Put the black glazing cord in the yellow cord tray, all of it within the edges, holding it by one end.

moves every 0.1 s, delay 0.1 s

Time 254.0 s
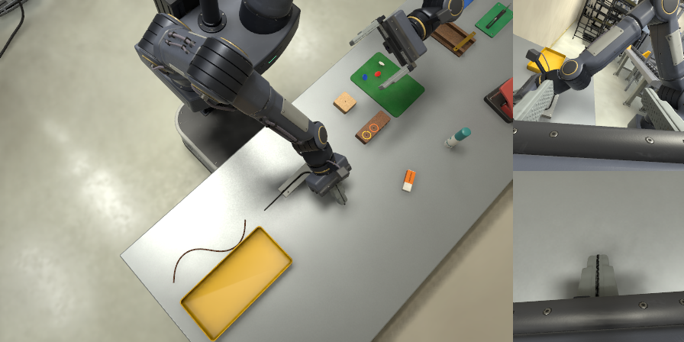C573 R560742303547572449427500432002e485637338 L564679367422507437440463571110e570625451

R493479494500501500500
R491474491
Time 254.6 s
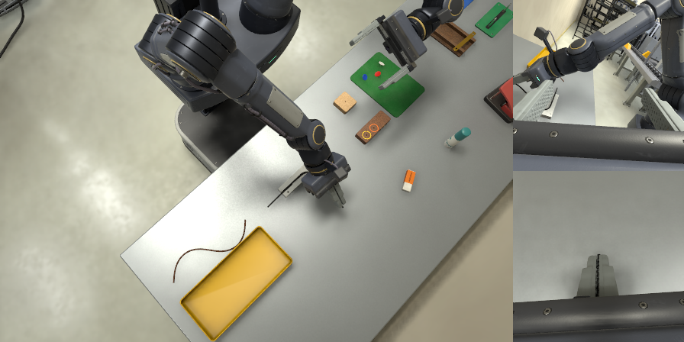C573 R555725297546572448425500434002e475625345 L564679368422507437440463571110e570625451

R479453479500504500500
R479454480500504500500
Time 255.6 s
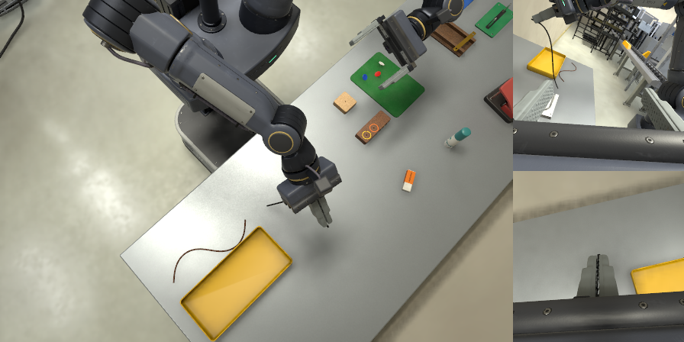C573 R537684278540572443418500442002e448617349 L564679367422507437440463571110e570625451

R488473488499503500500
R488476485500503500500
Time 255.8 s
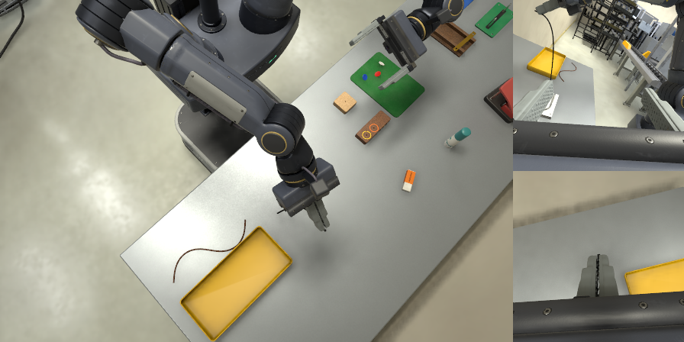C573 R535678276539572442417500444002e446616350 L563679367422507437440463571110e570625450

R486479480500503500500
R485484476500504500500
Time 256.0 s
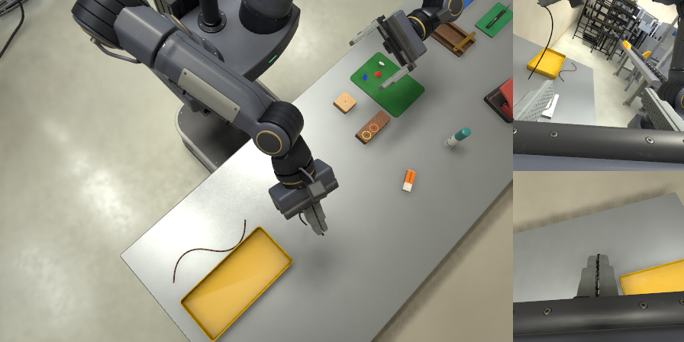C573 R532673272538572442416500446002e446616349 L564679367422507437440463571110e570625451

R485487473499505500500
R485491470499505500500
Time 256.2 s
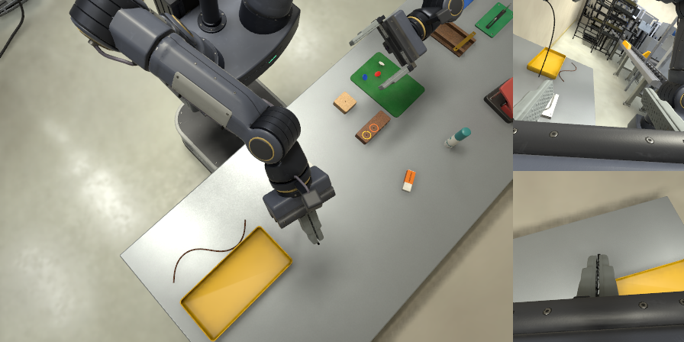C573 R529670267536572440414500448002e446617348 L563679367422507437440463571110e570625450

R484495468500505500500
R485498469500505499500
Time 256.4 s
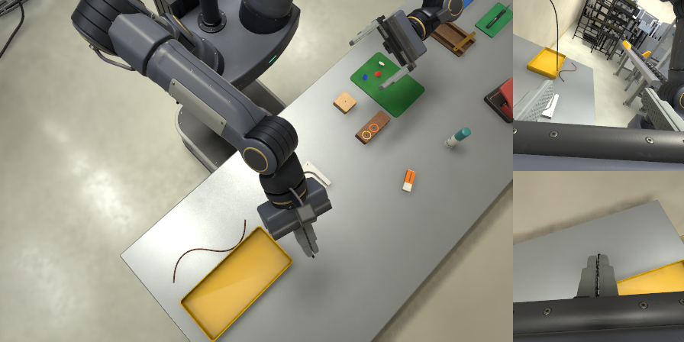C573 R526669260534572439413500451002e446619346 L564679367422507437440463571110e570625451

R487500472499504499500
R490500477499504500500
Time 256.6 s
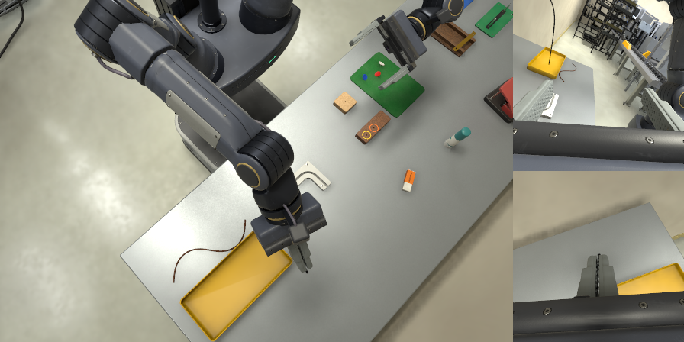C573 R524669255532572438411500454002e447619344 L563679367422507437440463571110e570625451

R492500483
R495500489500502500500
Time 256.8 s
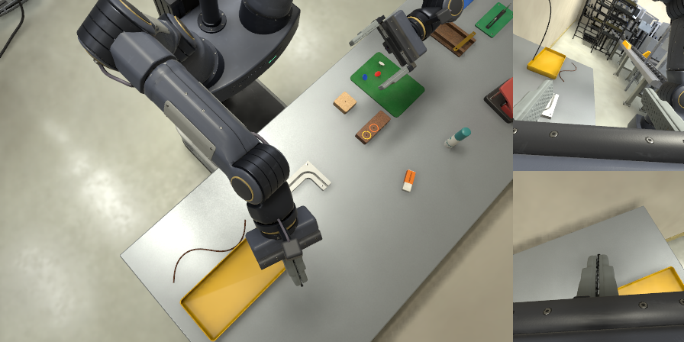C573 R522669249530571437410500456002e448621341 L563679367422507437440463571110e570625451

R497500494
R498499498
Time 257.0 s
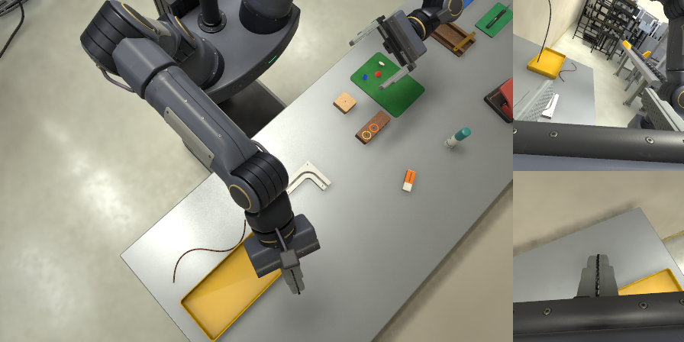C573 R521669247530571437410500457002e449622340 L563679367422507437440463571110e570625451

R499499500
hold
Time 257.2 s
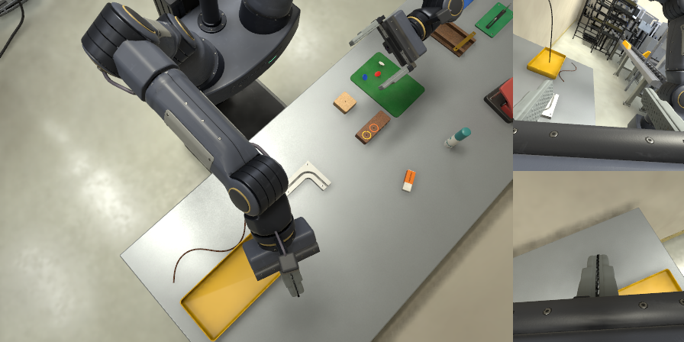C573 R520669246530571437409500457002e449622340 L563679367422507437440463571110e570625451

hold
hold
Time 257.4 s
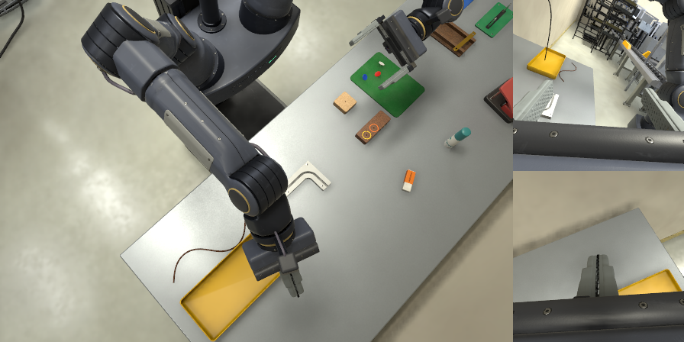C573 R521669246530571437409500457002e449622340 L563679367422507437440463571110e570625451

hold
R500499502
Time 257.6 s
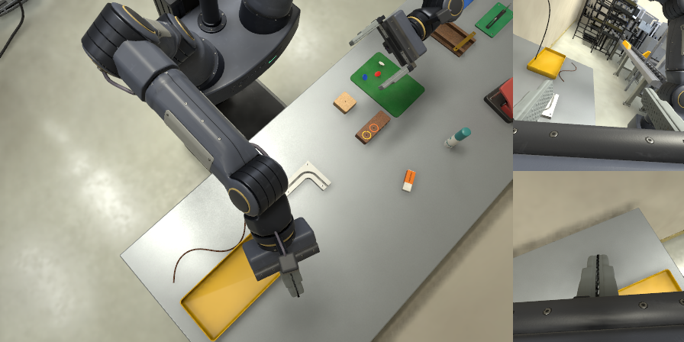C573 R521669246530571437410500457002e449622340 L563679367422507437440463571110e570625451

hold
hold
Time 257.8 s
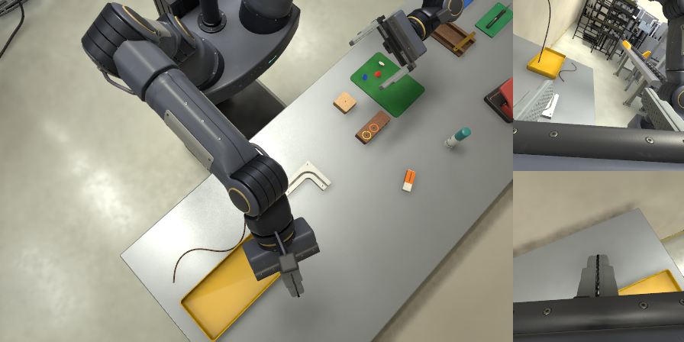C573 R521669247530571437410500457002e449622340 L563679367422507437440463571110e570625451

hold
hold
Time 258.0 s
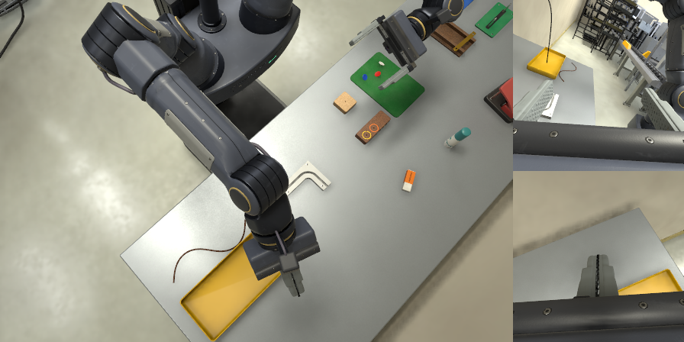C573 R521669247530571437410500457002e449622340 L563679367422507437440463571110e570625451

hold
hold
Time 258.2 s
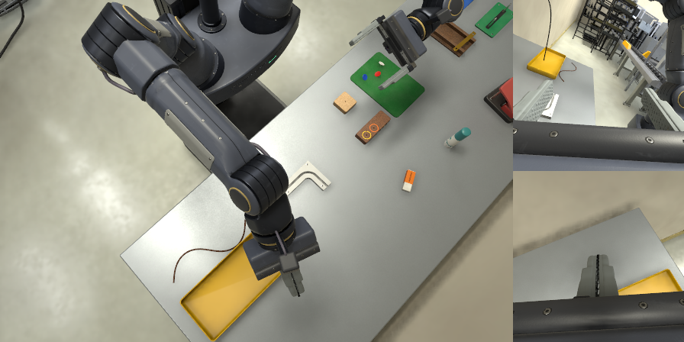C573 R521669247530571437410500457002e449622340 L563679367422507437440463571110e570625451

hold
hold
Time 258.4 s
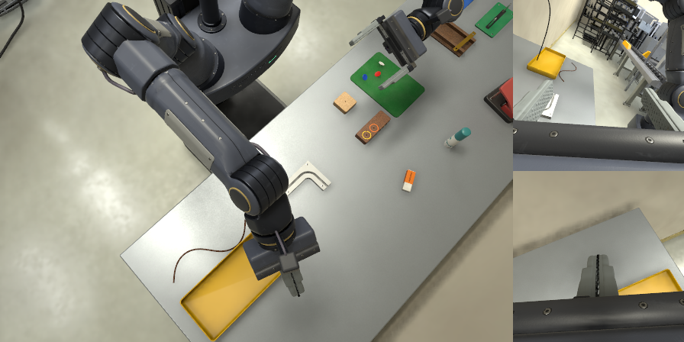C573 R521669247530571437410500457002e449622340 L563679367422507437440463571110e570625451

hold
hold
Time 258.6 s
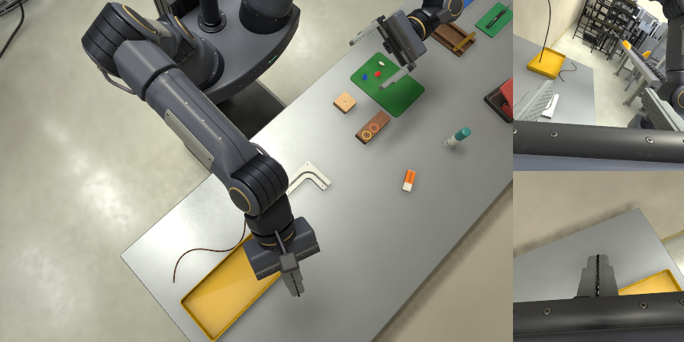C573 R521669247530571437410500457002e449622340 L563679367422507437440463571110e570625451

hold
hold
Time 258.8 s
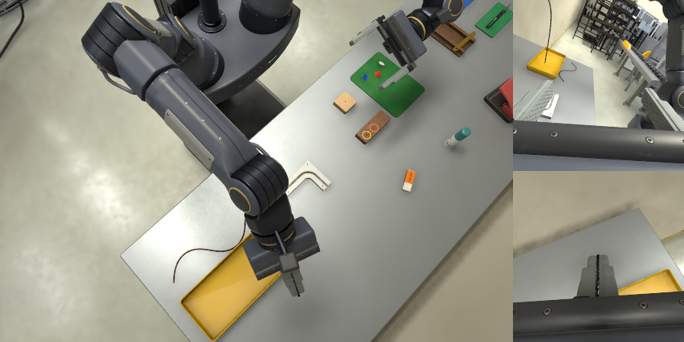C573 R521669247530571437410500457002e449622340 L563679367422507437440463571110e570625451

hold
hold
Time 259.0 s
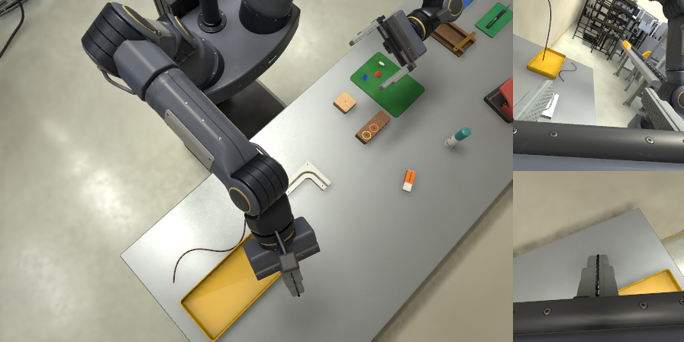C573 R521669247530571437410500457002e449622340 L563679367422507437440463571110e570625451

hold
hold
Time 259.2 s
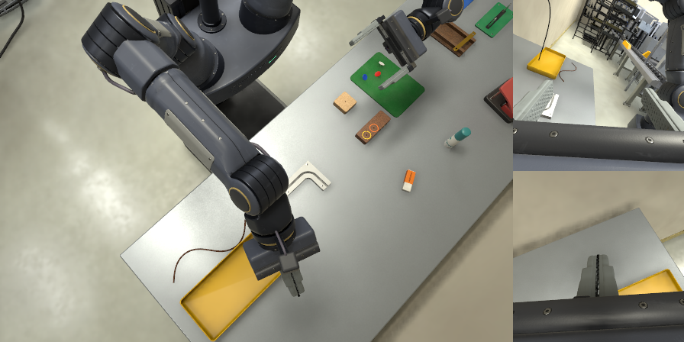C573 R521669247530571437410500457002e449622340 L563679367422507437440463571110e570625451

hold
hold
